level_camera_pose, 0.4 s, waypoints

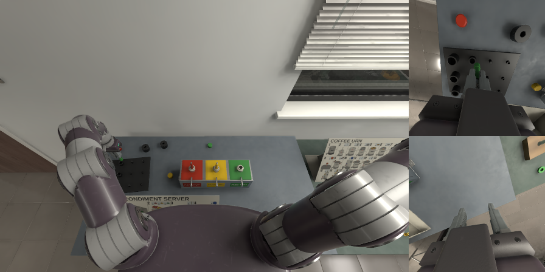R 439 750 164, 1 100 1, 96 -1 -28, 52. L -466 838 460, 0 100 0, 100 0 0, 10. Base. Head 0 55. Camera 1734, 0 82 57, 100 0 0
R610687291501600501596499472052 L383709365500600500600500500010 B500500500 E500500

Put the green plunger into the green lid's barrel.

R610687291501600501596500472052 L420702367500600499600500500007 E501500
